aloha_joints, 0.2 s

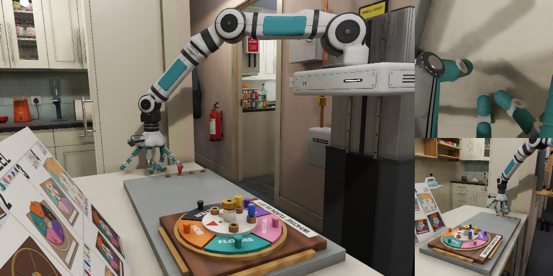R joints 37 75 60 0 45 79, 596 -399 28, 0 0 -100, -44 -90 0, 37, tips 0 -34 147, 113 -37 129, 9 23 146, -12 17 147, -113 -37 129. Torso joints 838. Base. Camera 827 670 319, -39 -90 -16, -92 40 -3
[0.642, 1.311, 1.040, 0.006, 0.789, 1.378, 0.23, 0.000, -0.034, 0.147, 0.113, -0.037, 0.129, 0.009, 0.023, 0.146, -0.012, 0.017, 0.147, -0.113, -0.037, 0.129, 0.838, 0.000, 0.000, 0.000]

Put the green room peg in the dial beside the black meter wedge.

[0.666, 1.274, 1.087, 0.006, 0.780, 1.563, 0.23, 0.000, -0.034, 0.146, 0.113, -0.037, 0.130, 0.009, 0.023, 0.146, -0.012, 0.016, 0.146, -0.113, -0.037, 0.129, 0.838, 0.000, 0.000, 0.000]
